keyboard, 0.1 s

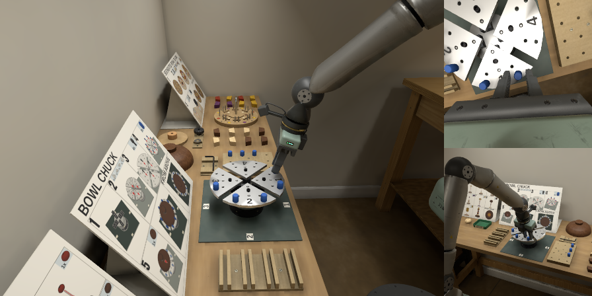R 144 439 660, -26 96 5, 20 1 98, 28. Base. Camera 556, -1 50 87, 100 2 0

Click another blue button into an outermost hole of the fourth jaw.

> a2 r8 w9 e1
